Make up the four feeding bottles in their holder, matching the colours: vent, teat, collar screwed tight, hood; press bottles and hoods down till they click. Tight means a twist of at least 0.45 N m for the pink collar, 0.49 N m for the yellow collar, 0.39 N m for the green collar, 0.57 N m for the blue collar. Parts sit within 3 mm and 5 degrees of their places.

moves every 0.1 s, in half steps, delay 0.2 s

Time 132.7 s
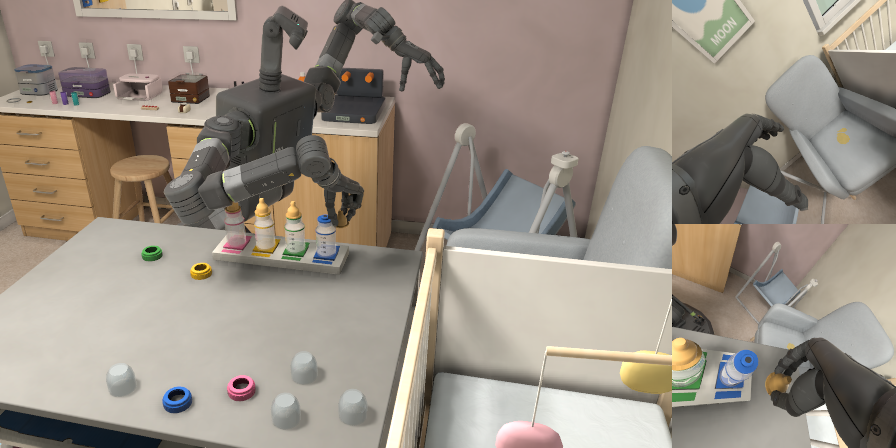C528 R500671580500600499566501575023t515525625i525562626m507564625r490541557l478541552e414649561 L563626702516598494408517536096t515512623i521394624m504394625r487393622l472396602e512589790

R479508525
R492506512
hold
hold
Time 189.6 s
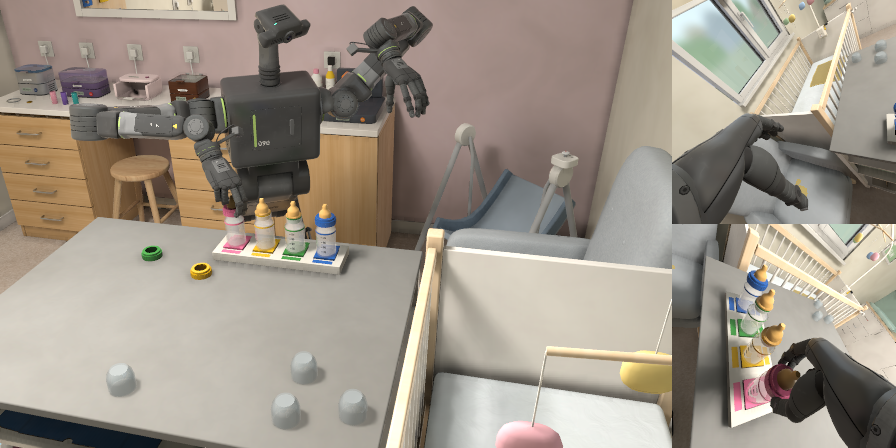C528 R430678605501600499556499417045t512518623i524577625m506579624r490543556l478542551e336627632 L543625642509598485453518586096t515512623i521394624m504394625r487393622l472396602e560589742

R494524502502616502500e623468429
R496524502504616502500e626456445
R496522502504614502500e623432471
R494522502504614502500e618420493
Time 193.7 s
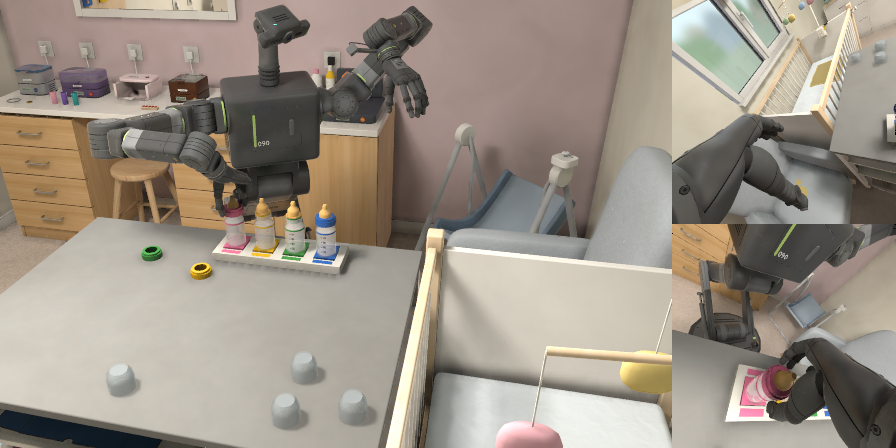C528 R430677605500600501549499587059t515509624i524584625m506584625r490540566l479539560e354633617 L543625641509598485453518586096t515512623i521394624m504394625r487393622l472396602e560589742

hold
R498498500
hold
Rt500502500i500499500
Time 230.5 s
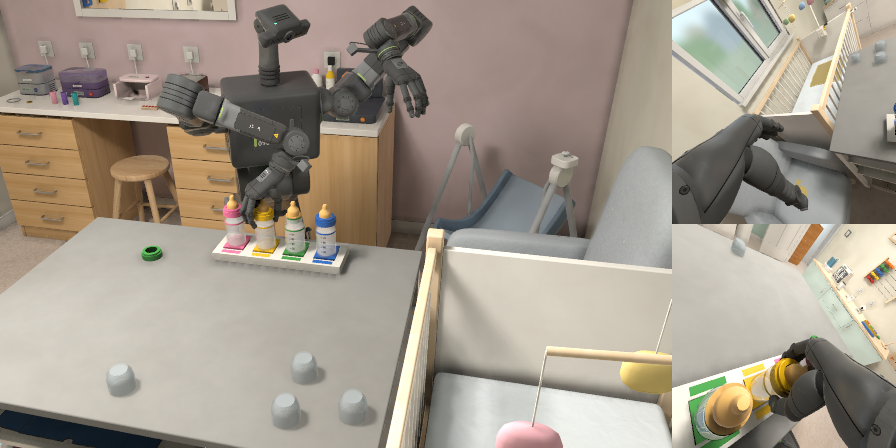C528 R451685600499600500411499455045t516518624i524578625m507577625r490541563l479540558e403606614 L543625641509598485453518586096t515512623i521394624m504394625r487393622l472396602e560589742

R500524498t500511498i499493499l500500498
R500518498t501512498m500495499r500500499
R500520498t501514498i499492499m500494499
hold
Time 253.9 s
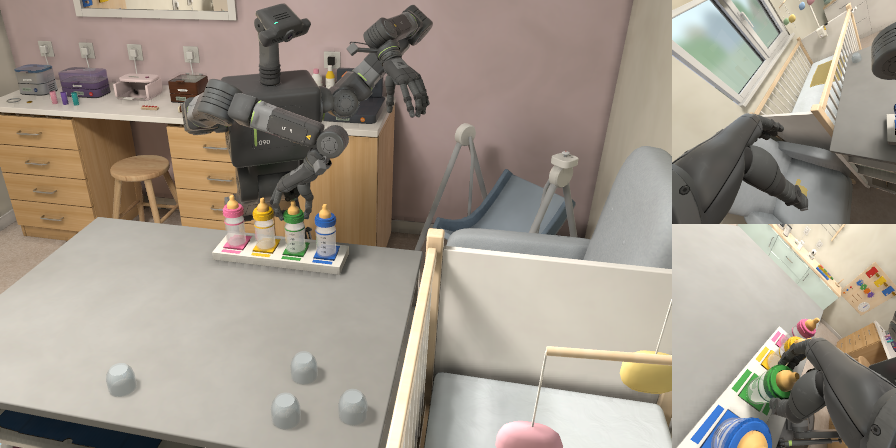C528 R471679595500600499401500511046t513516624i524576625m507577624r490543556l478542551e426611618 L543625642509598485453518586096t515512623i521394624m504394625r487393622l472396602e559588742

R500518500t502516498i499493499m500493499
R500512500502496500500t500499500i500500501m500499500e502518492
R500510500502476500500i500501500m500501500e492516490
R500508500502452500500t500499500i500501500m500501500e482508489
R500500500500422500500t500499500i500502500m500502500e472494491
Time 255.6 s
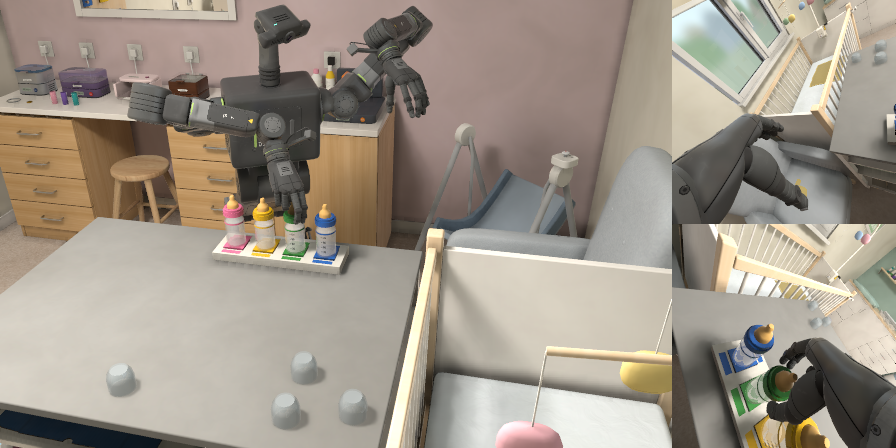C528 R471677595500600500549500413059t515509624i524584625m507584625r490540565l479539559e384609613 L543625641509598485453518586096t515512623i521394624m504394625r487393622l472396602e560589742

R498498498502414498500
R498500498500418498500
R498500498500418498500e491568484
R498500500500414500500e507594476
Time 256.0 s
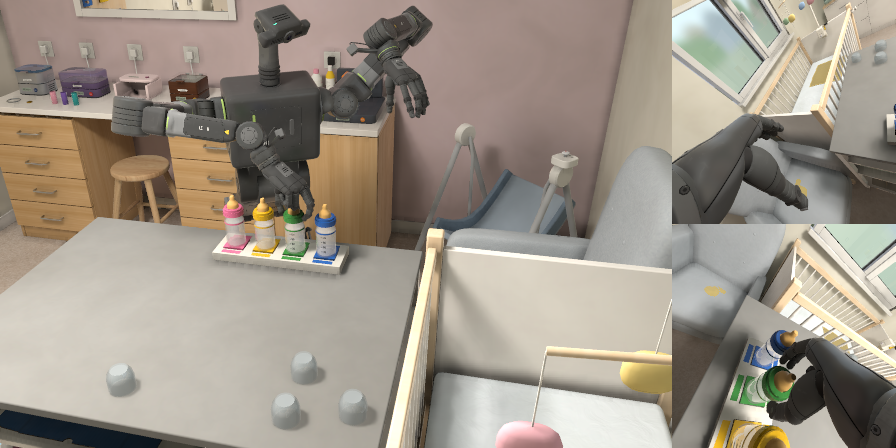C528 R471677595500600501591500459059t515509624i524584625m507584625r490540566l478539559e372617613 L543626641509598485453517586096t515512623i521394624m504394625r487393622l472396602e560589742

R498500500500410500500e529604473
R498500500500402500500
R498500500500394500500
R500498502498388500500
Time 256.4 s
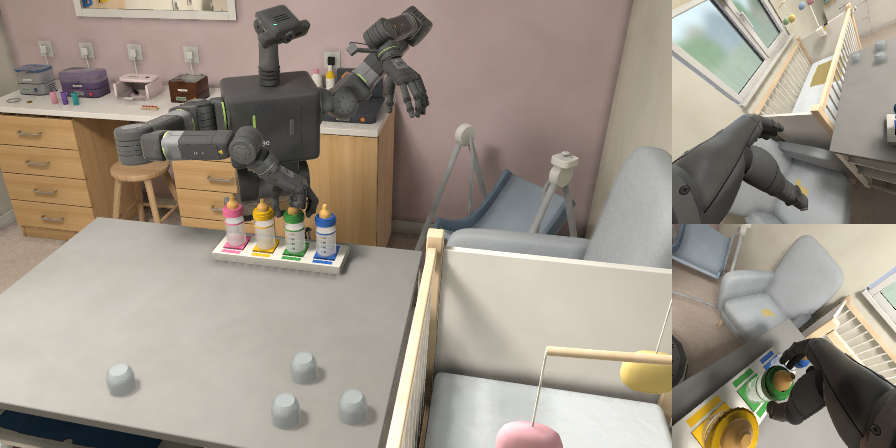C528 R471677595500600501598500518059t515510624i524584625m507584625r490540566l478539559e372634609 L543625641509598485453518586096t515512623i521394624m504394625r487393622l472396602e560589742

R500498502498392500500e599508488
R500498502500410500500e588492494
R498498502500434500500
R498500502498464500500
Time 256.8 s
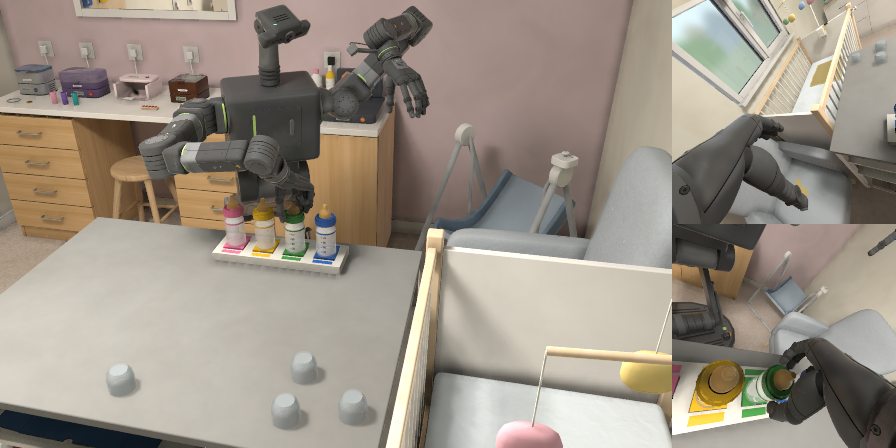C528 R471677595500600500560500580059t515510624i524584625m507584625r490540566l478539559e389641605 L543625641509598485453517586096t515512623i521394624m504394625r487393622l472396602e560589742

hold
R496498500
hold
Rt500502500i500499500
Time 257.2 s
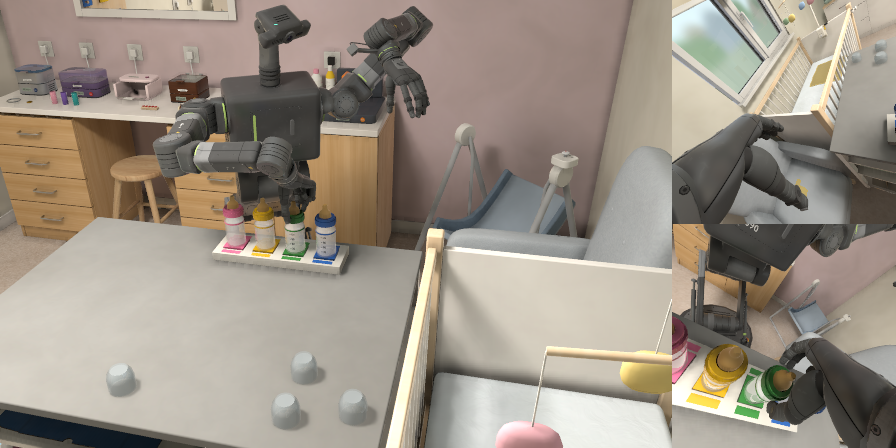C528 R471677595500600500540500592059t515510624i524584625m507584625r490540566l478539559e397640605 L543626641509598485453517586096t515512623i521394624m504394625r487393622l472396602e560589742

Rt500506500i500495500m500495500
R498502502
R498502502t500505500i500495500m500495500
R498504500t500500501i500495500m500495500
R498504500i500500501m500500501
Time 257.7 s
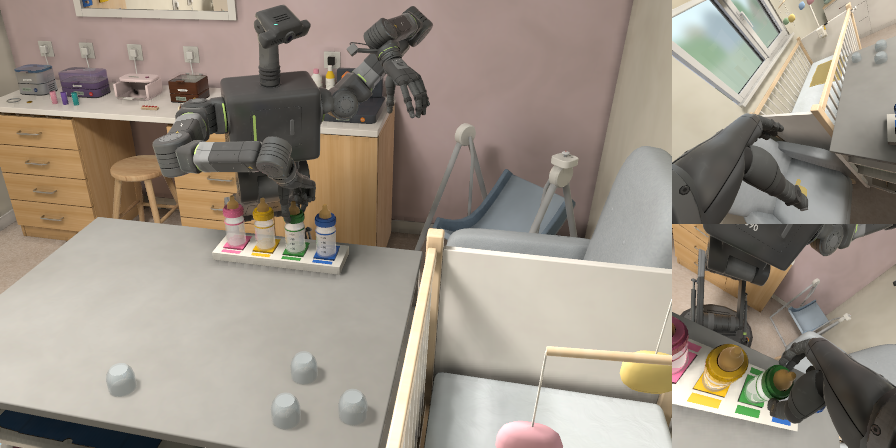C528 R471677595500600500540500591051t515514624i524580625m507580625r490540566l478539559e397640605 L543626641509598485453517586096t515512623i521394624m504394625r487393622l472396602e560589742

R498506500500500502500t501514499i499494500m500495499r500500499l501501499
R496508500t502528494i499488498m499489497r500500497l501501497
R498510500t503535490i498483496m499484495e496498502
R496516500500514500500r500500497l501500497
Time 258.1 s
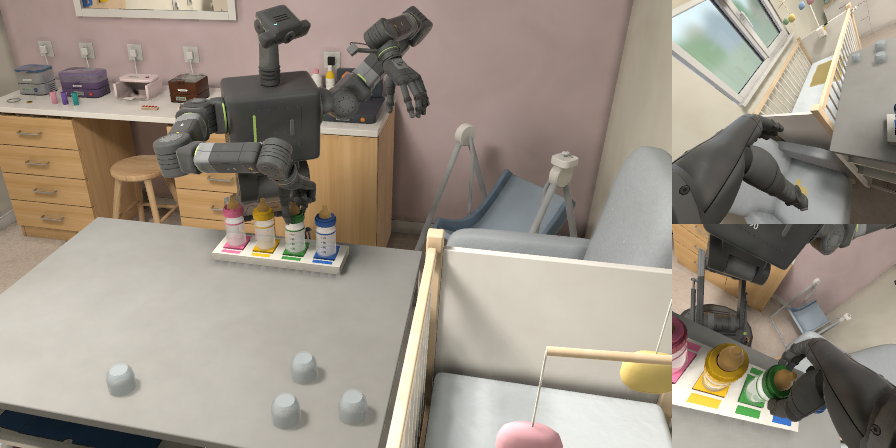C528 R471678595500600500541500591049t515515625i524579626m507579625r490540566l479539559e398640605 L543626641509598485453517586096t515512623i521394624m504394625r487393622l472396602e560589742

R494524498500534500500t503534490i498481496m500483495r500500497l500500498
R492528498500562500500m500483496r500500497l500500498
R492528498500588500500i498482497r500500497l500500498e410508506
R494528498500602502500e399496514
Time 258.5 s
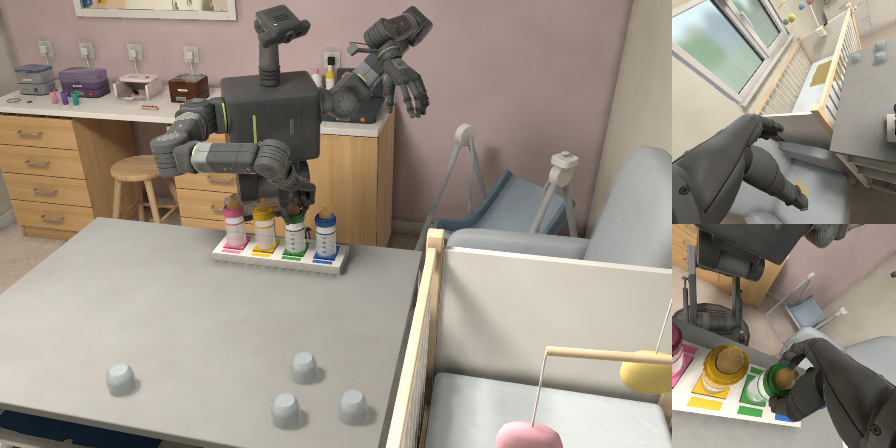C528 R471679595500600500550500587046t515517624i524578625m506577624r490540562l479540556e395640605 L543625641509598485453518586096t515512623i521394624m504394625r487393622l472396602e560589742

R494528498502608502500r500501497l500501498e411486516
R494530498502604502500e425476519
R494530500502594500500e447462518
R494530500502588500500r499501499l500501499e465452517
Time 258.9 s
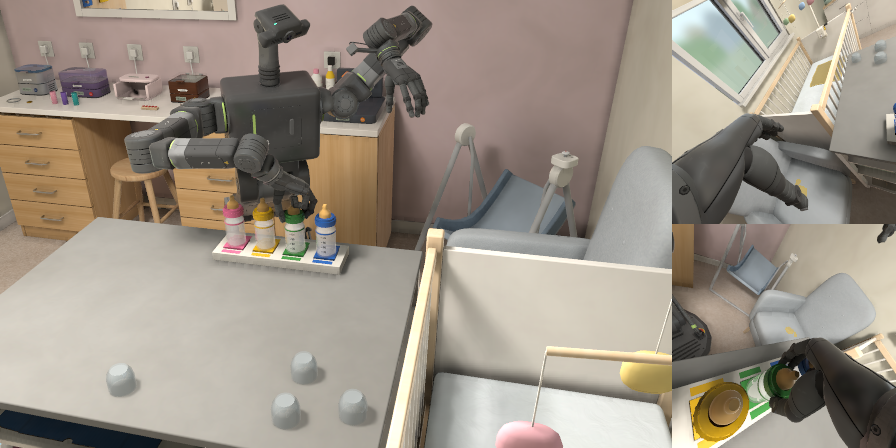C528 R471679595500600500593500538045t514517624i524578625m506577624r490540559l479540553e377638607 L543625642509598485453518586096t515512623i521394624m504394625r487393622l472396602e560589742

R494530500502586502500
R496530500502584502500e506454508
R496530500504586502500r500501499l500501499e520460503
R494528502504588502500e536470497
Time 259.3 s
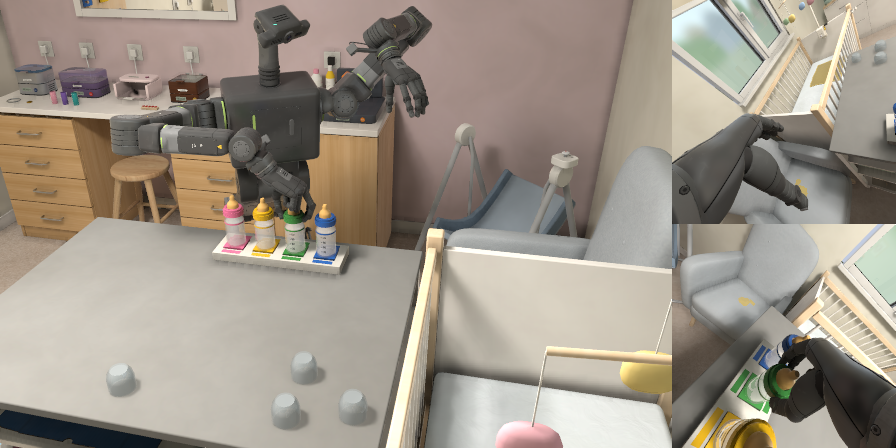C528 R471679595501600499597499476045t514517624i524578625m506577624r490541557l478541552e369627611 L543625642509598485453518586096t515512623i521394624m504394625r487393622l472396602e560589742

R494528500504592502500e550476494
R496528500502600502500e569480489
R496526502502606502500e591482488
R496524500502608502500e604486492
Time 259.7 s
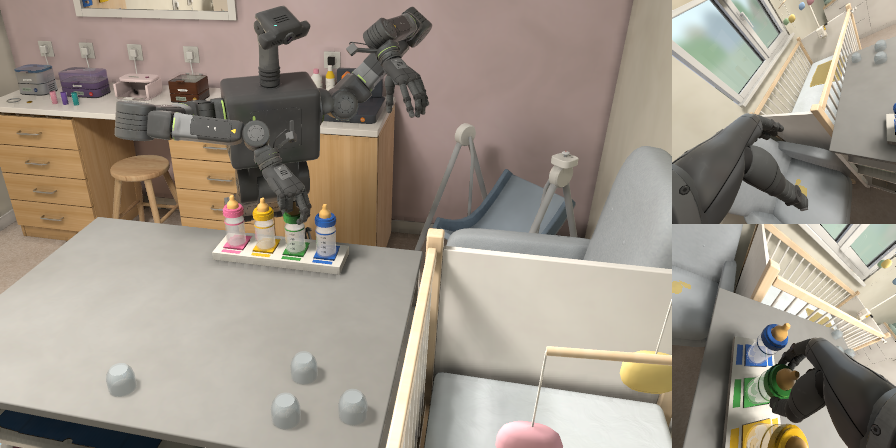C528 R471679595501600500566499425045t513517624i524577625m506577624r490542556l478542551e375619611 L543625642509598485453518586096t515512623i521394624m504394625r487393622l472396602e560590742

R498520500504610502500e608490496
R498516500502610502500e606498500
R498512498502606502500e602508502
R498512498502598502500e590510506
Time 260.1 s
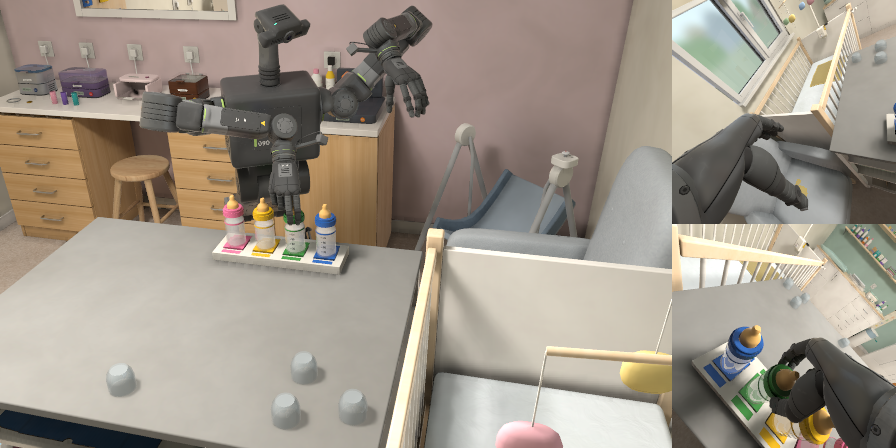C528 R471679595502600500498500400046t513517624i524577625m506577624r490542556l478542551e393614610 L543625642509598485453518586096t515512623i521394624m504394625r487393622l472396602e560589742

R498510498502586502500e574504509
R498510500502566502500e555494514
R498510500500548500500e538494512
R498510500500536500500e530492511
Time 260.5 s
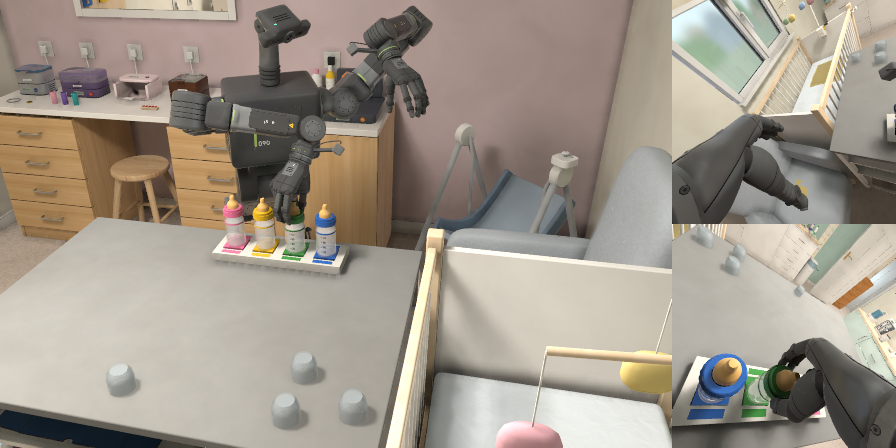C528 R471679595501600500436500423046t512516624i524577625m506577624r490542556l478542551e410614611 L543625641509598485453518586096t515512623i521394624m504394625r487393622l472396602e560589742

R498510498502532500500e528492511
R498510498502526500500e522494509
R498510500500520500500
Rt510535491r500501500
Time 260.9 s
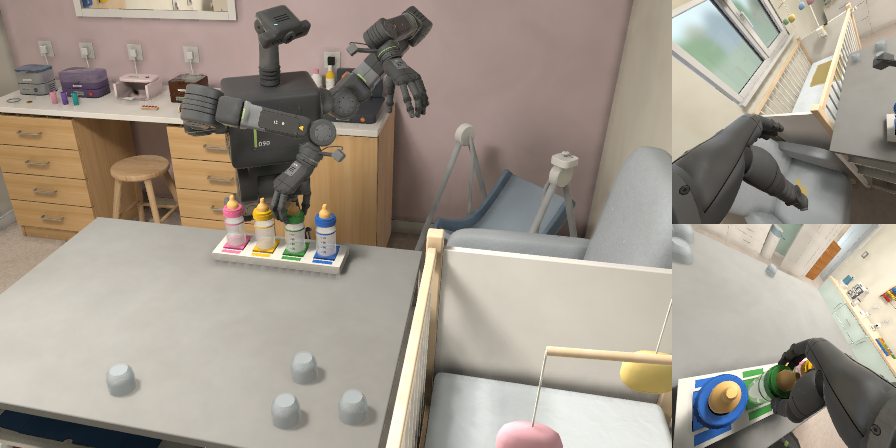C528 R471679595501600499417500444045t511517624i524577625m506577624r490542556l478542551e416611614 L543625641509598485453518586096t515512623i521394624m504394625r487393622l472396602e559589742

hold
R496510500502502500500
hold
Rt512535490
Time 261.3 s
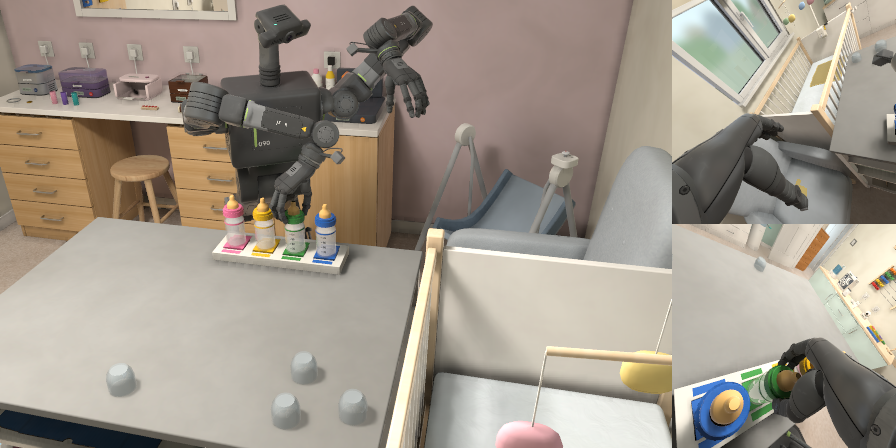C528 R471679595500600499413500451045t509517624i524576625m506578625r490543556l478542551e418611615 L543625641509598485453518586096t515512623i521394624m504394625r487393622l472396602e559589742

R498510500502504500500
R498510500502510500500e508498504
R498510500500518500500e518494509
R498510500500524500500e522496509
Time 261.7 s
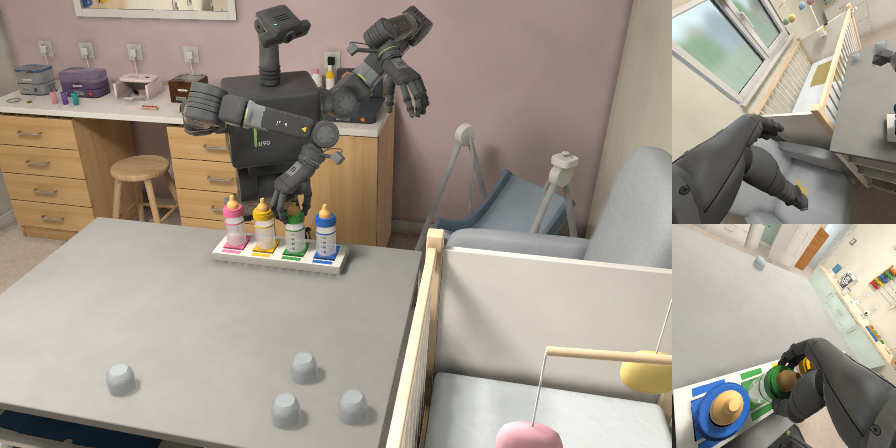C528 R471679595500600500412500452045t510516624i524576625m506577625r490543556l478542551e418611615 L543625641509598485453518586096t515512623i521394624m504394625r487393622l472396602e559589742

R498510500500524500500t513536490e516500507
R498510500502520498500e514508501
R498510500502514500500
hold
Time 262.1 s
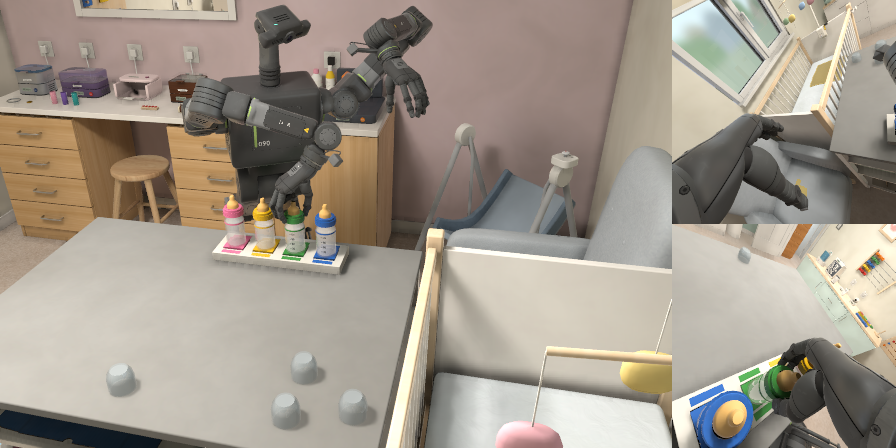C528 R471679595500600499406500465045t509517624i525576625m507578625r490543556l478542551e421609617 L543626641509598485453518586096t515512623i521394624m504394625r487393622l472396602e560589742

Rt515536490m499482495
hold
hold
R498510500500508498500t517536490
R498510500500512498500
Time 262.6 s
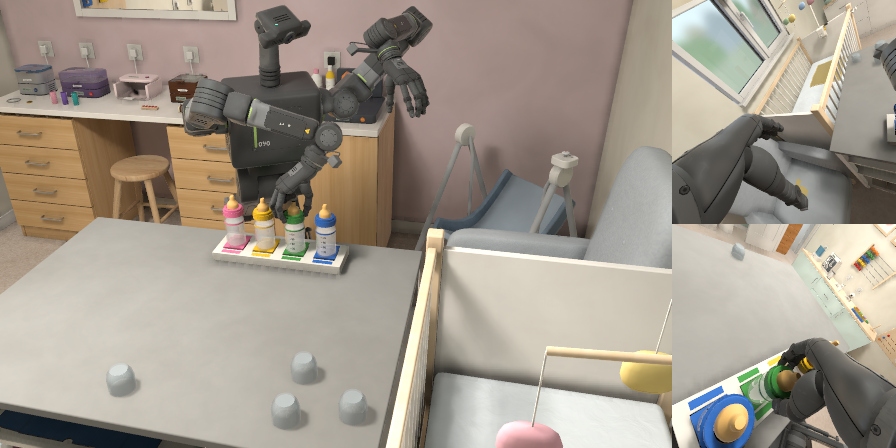C528 R471679595500600499405500468045t509517624i525576625m507577625r490543556l478542551e422610617 L543625641509598485453518586096t515512623i521394624m504394625r487393622l472396602e559589742

R498510500500512500500
R498510500502510500500
hold
Rt518536489
